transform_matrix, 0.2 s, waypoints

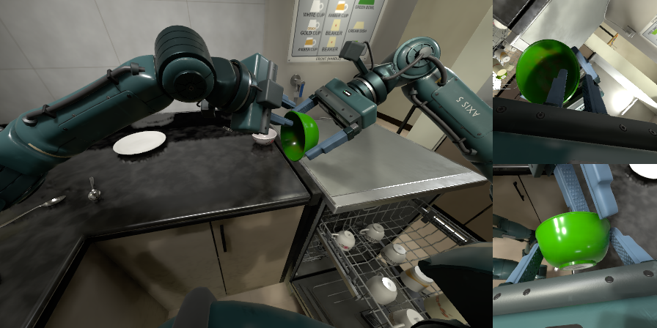R 391 -205 1066, 11 79 -61, 97 3 22, 100. L 412 -181 1106, 31 -84 -45, 49 -26 83, 25. Base. Head -14 37. Camera 114 -21 1225, 78 -19 -60, -24 -97 0
right matrix: -0.195 0.975 0.109 0.391 0.615 0.035 0.788 -0.205 0.764 0.220 -0.607 1.066; gripper: 0.100
left matrix: 0.812 0.493 0.312 0.412 0.481 -0.263 -0.836 -0.181 -0.330 0.829 -0.451 1.106; gripper: 0.025
base: 0.000 0.000 0.000
head: -0.245 0.645

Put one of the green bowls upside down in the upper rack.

right matrix: -0.195 0.975 0.110 0.382 0.615 0.035 0.788 -0.244 0.764 0.221 -0.606 1.065; gripper: 0.097
left matrix: 0.811 0.493 0.313 0.403 0.486 -0.272 -0.831 -0.143 -0.325 0.826 -0.460 1.118; gripper: 0.034
head: -0.242 0.645
